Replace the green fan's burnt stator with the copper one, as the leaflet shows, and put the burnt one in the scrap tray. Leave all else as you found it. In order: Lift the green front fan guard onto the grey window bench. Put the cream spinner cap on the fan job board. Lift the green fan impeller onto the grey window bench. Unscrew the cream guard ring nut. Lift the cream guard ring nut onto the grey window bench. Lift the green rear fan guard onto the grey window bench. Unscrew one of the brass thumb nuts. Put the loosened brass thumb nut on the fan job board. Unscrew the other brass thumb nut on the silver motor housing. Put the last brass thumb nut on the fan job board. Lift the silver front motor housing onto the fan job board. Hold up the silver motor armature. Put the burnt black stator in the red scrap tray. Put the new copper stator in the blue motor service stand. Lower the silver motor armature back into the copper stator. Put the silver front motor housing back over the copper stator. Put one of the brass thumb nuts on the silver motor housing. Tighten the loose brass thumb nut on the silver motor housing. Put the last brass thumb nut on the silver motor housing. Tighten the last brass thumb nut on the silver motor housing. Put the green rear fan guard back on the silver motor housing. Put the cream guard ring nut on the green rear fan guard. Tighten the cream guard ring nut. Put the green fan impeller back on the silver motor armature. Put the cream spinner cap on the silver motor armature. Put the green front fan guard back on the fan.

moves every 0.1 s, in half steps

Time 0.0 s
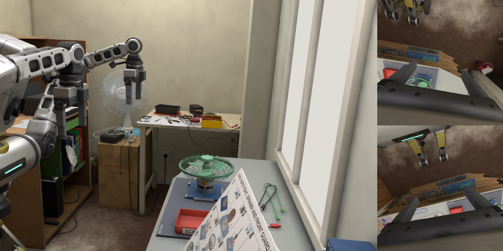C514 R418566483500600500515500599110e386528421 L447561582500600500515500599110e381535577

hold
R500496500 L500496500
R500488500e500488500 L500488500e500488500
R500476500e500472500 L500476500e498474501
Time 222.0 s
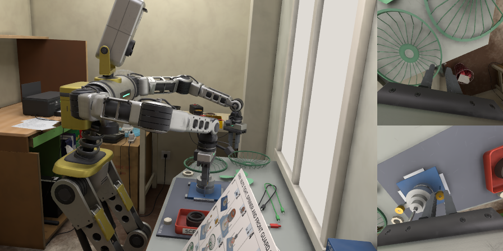C514 R520625534500600500464500407019e479552477 L562628654500600500428500570028e495553672

R502500499500622500500
R502500499499622498500
R502500499499622498500
R502500499500620500500e501496502 Le501500502
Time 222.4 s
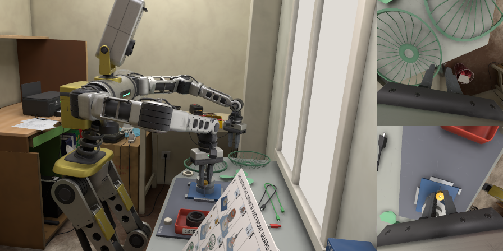C514 R520626534500600500405500470019e479552477 L562628654500600500428500570028e495553672

R502500499500620500500
R502500499500614500500
R500500497500572500500
R500500497500526500500
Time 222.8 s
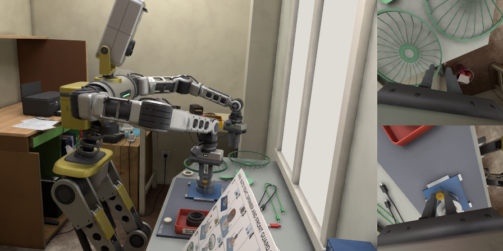C514 R520626534500600500406500534019e479551477 L562628654500600500428500570028e495553672

hold
hold
R500500497498484501510
R500500497498464501509
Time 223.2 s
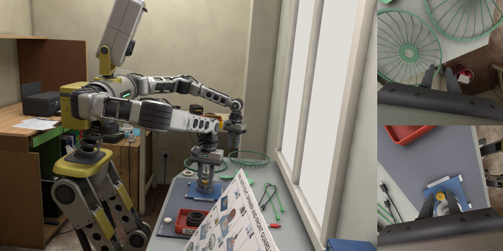C514 R520626533500600500404500527028e479551478 L562628654500600500428500570028e495553672

R500500500500430500500
R498500501500402500500
R500502500500390500500e499498498
R500502500500388500500
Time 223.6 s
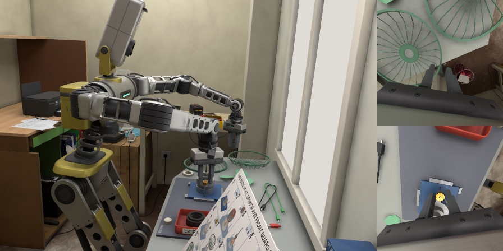C514 R520626533500600500409500458028e479551477 L562628654500600500428500570028e495553672

R501500502500388500500
R498500501500388500500
R500500500500388500500
R500500500500388500500e499498498
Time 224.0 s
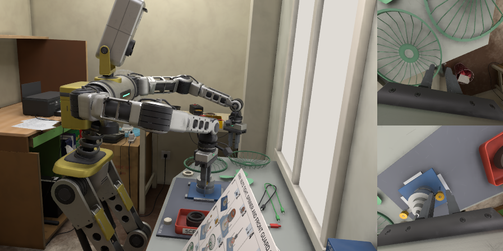C514 R520626533500600500469500405028e479552477 L562628654500600500428500570028e495553672

R500500500500388500500
R500500500500388500500
R500500500500388500500
R500500500500388500500
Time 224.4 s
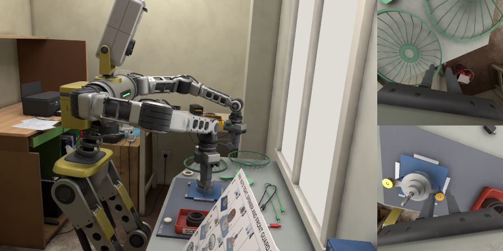C514 R520626533500600500550500413028e479552477 L562628654500600500428500570028e495553672

R500500500500386500500e501496502 Le501500502
R500500500500386500500
R500498500500388500500
R500500500500388500500
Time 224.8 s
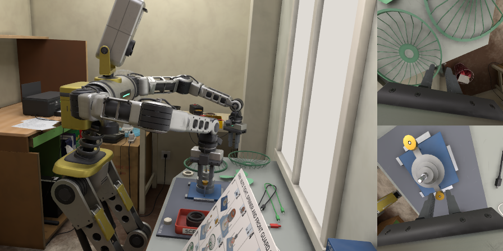C514 R520626533500600500598500478028e479552477 L562628654500600500428500570028e495553672

R500500500500388500500
R500500500500388500500
R500500500500388500500
R500500500498388501500e501496502
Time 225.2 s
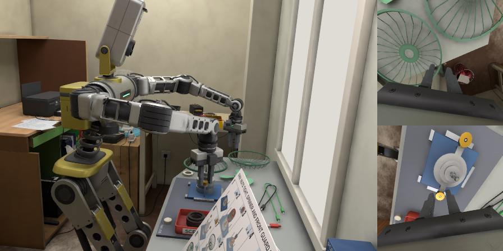C514 R520626533500600500582500557028e479552477 L562628654500600500428500570028e495553672

R500500500498388501500 Le497508500
R500500500500394500500
R500500500500432500500
hold
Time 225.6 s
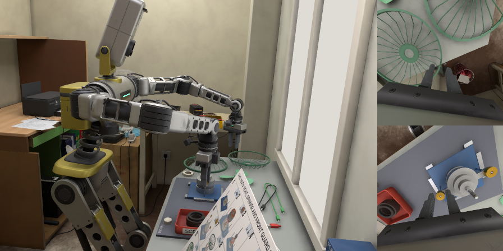C514 R520626533500600500534500594028e479552477 L562628654500600500428500570028e495554672

hold
hold
R500500500500500500484 L500520500500500500494
L500540500
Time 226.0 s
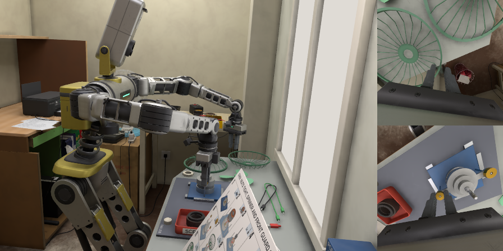C514 R520626533500600500534500594019e479552477 L562631654500600500428500570022e495554672

L500544500
R500500500500504500500 L500532500
R500500500500516500500 L500516500
R500500500500534500504e500496500 L500506500
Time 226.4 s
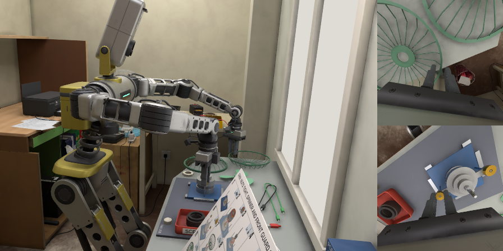C514 R520626533500600500541500591019e479552477 L562637654500600500428500570022e496558670

R500500500500568500500
R500500500500600500500
R500500500500614500500e500496500 Le498500501
R500500500500618500500
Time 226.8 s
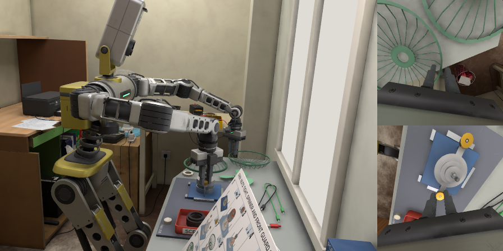C514 R520626533500600500591500541019e479552477 L562637654500600500428500570022e496558670

R500500500500618500500
R500500500500618500500
R500500500500618500500
R502500499500618500500e499496498
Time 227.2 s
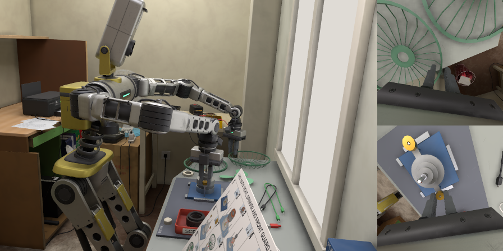C514 R520626533500600500590500457019e479552477 L562637654500600500428500570022e496558670

R502500499500618500500
R502500499500618500500
R502500499500618500500
R502500499500618500500e501494502 Le498500501
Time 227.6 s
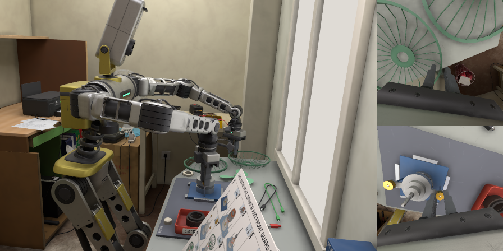C514 R520626533500600500525500403019e479552477 L562637654500600500428500570022e496558670

R502500499500618500500
R502500499499618498500
R502500499499618498500
R502502499500618500500
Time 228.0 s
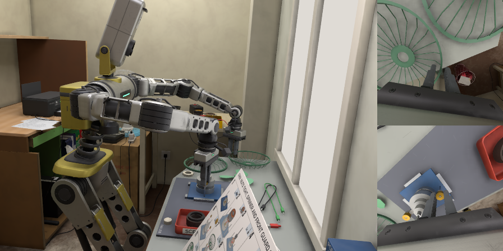C514 R520626534500600500443500418019e479551477 L562637654500600500428500570022e496558670

R502502499500618500500
R502502499500620500500e500496500
R502502499500620500500
R500502500500612500500
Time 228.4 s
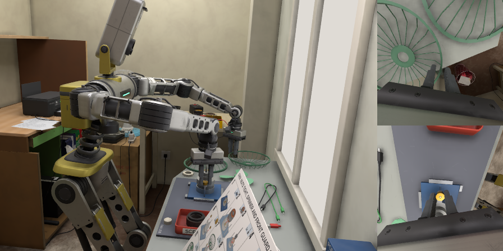C514 R520626533500600500401500489020e479551477 L562637654500600500428500570022e496557670

R500502500500572500500
L500500500
R501500502500504500500
hold
R501500502500498500510
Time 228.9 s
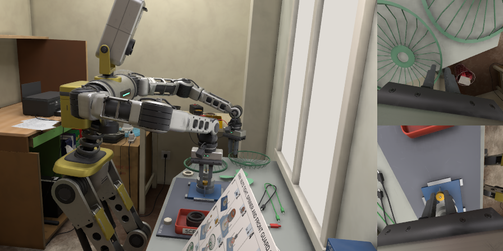C514 R520626533500600500401500511019e479551477 L562637654500600500428500570022e496557670

R501500502500484500509
R500500500500464500500
R500500500500434500500
R500500500500410500500
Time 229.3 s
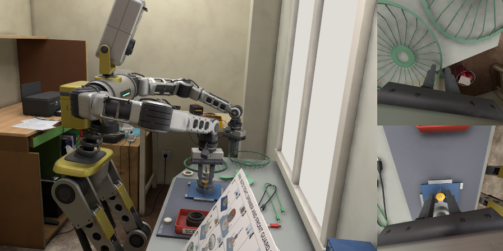C514 R520626533500600500401500484028e479552477 L562637654500600500428500570022e496557670

R500500500500398500500e501496502 Le498500501
R500500500500402500500
R500500500500438500500
hold
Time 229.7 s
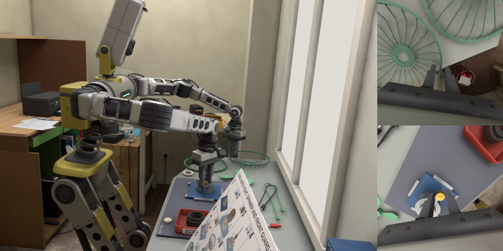C514 R520626533500600500430500429028e479551478 L562637654500600500428500570022e496557670

R500500500500496500500
R500500500
hold
R500500500500502500484
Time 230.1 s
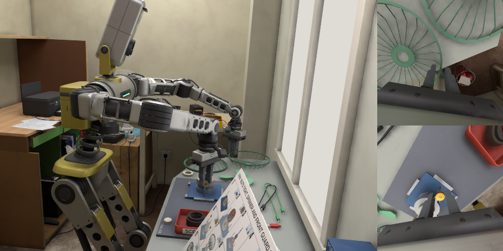C514 R520626533500600500431500427028e479551478 L562637654500600500428500570022e496557670

hold
R500500500500500500500
hold
R500500500500502500500
R500500500500516500500
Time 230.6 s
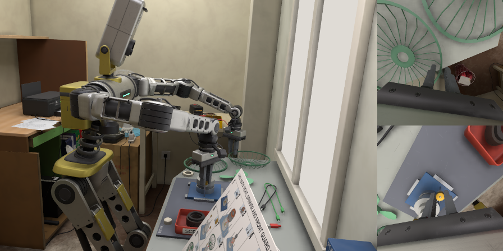C514 R520626533500600500430500429019e479551478 L562637654500600500428500570022e496557670

R500500500500532500500
R500500500500546500500
R500500500500556500504
R500500500500562500500
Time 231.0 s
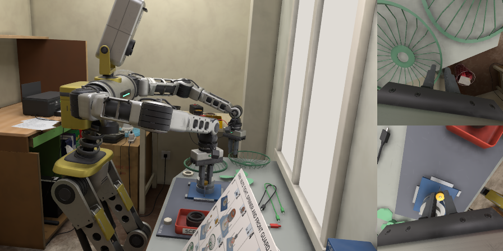C514 R520626533500600500410500457019e479552477 L562637654500600500428500570022e496557670

R500500500500560500500
R500500500500540500500
hold
hold
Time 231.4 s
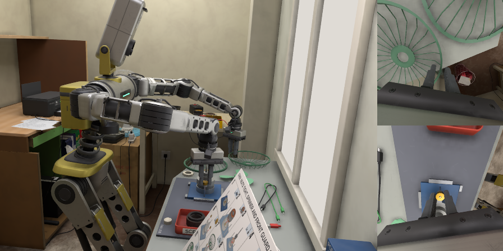C514 R520626533500600500402500479020e479552477 L562637654500600500428500570022e496557670

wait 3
R500500500500500500510 L500500500500500500478
R500500500500500500508
hold
hold
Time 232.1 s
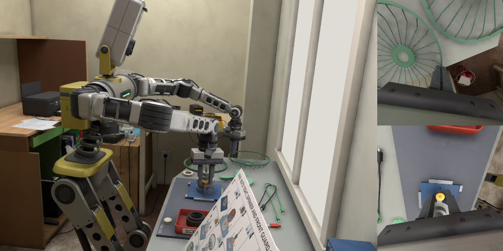C514 R520626533500600500402500479028e479552477 L562637654500600500428500570002e496557670

R500490500500498500500 L500486500
R499474498500494500500e496482495 L500462500
R491468489500470500500e491474489 L497440493
R483476475500432500500 L487428477
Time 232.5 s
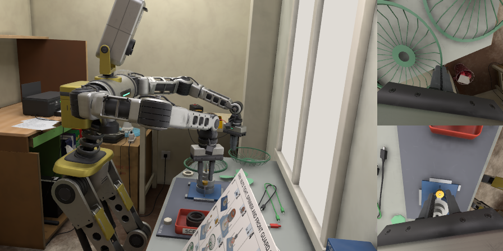C514 R520621533500600500405500470028e478548476 L562630654500600500428500570002e495554672

R477490465500404500500 L472428459
R474496462500394500500 L459430433
R473500463500390500500 L446440418
R473502463500388500500 L441448409
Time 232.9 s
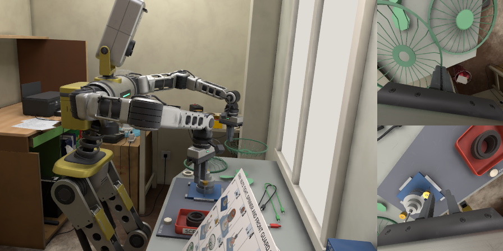C514 R514620525500600500451500413028e472548469 L553615641501600501428500570002e491547676

R473504463500388500500 L439456405
R471504461498390501500e468498470 L436462402e507472487
R471506461498390501500e467494472 L435468401
R474506462500390500500e466498471 L435472401
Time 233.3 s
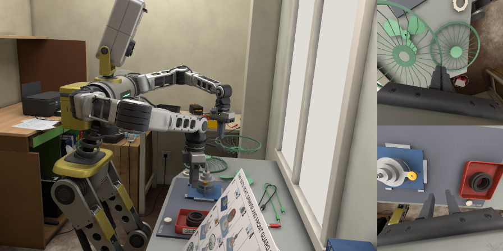C514 R508621517500600500530500405028e465548462 L540607621501600501428500570002e492542674

R474506462501388502500e462504469 L435476401498500501500
R474506462500388500500e462500472 L437476397
R471510461500388500500e460502473 L434482399
R474506462500390500500 L435480398
